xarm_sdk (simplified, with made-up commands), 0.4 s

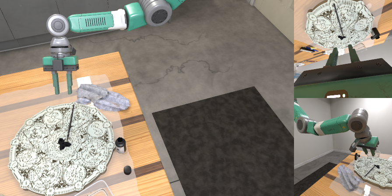R 155 -639 166, 59 -13 -80, 21 98 0, 33. Base. Camera 814 -501 884, -61 16 -78, 24 97 1
arm.set_servo_cartesian([154.6, -638.7, 166.3, -179.8, 37.1, 167.9])
arm.set_gripper_position(256)
base.move(0.0, 0.0, 0.0)

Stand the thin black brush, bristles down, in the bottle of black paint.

arm.set_servo_cartesian([154.6, -638.9, 127.7, -179.8, 37.1, 167.9])
